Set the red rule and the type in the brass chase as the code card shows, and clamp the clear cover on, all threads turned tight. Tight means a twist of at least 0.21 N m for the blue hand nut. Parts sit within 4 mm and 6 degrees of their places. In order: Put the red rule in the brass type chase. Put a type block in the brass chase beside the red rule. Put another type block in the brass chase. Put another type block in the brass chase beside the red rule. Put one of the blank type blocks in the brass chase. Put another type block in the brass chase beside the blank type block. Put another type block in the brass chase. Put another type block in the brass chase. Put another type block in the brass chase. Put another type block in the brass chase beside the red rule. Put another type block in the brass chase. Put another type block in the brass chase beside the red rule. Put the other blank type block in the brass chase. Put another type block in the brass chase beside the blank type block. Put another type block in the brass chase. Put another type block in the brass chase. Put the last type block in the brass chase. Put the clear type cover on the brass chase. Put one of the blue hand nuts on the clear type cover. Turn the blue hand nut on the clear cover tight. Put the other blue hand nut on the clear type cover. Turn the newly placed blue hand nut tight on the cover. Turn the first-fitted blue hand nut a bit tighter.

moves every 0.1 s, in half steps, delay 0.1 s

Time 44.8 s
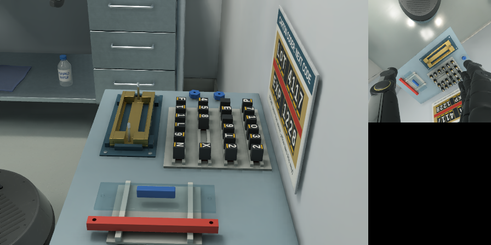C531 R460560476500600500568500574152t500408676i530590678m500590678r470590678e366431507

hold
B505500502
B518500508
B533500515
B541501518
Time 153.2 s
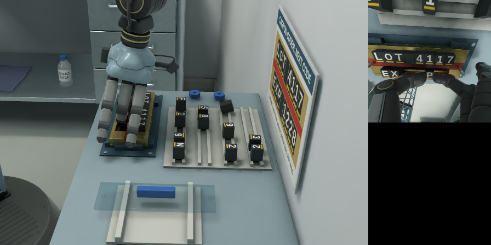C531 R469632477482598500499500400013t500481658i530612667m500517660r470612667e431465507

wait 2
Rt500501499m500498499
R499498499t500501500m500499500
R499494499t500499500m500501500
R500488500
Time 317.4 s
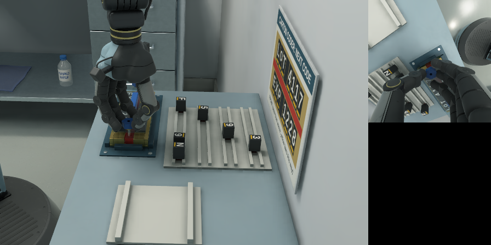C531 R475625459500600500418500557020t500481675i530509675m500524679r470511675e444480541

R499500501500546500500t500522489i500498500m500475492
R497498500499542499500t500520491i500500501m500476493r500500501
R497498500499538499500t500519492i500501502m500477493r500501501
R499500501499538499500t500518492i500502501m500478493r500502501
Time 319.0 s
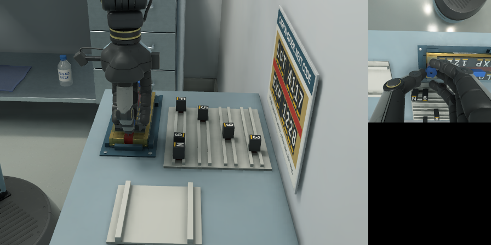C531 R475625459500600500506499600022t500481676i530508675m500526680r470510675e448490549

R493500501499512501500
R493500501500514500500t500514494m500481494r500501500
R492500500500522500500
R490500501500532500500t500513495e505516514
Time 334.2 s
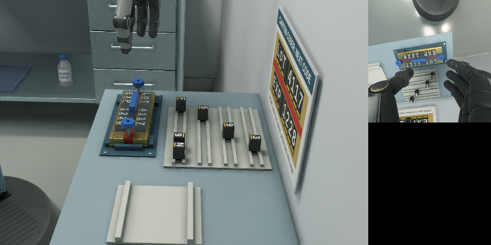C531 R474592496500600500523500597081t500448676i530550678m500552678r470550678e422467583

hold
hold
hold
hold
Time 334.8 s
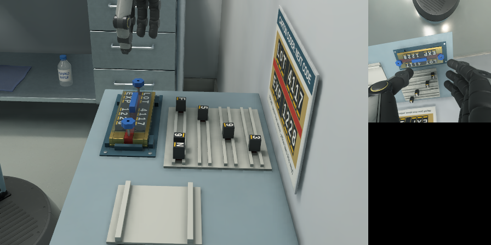C531 R474592496500600500523500597080t500448676i530550678m500551678r470550678e422467583

done
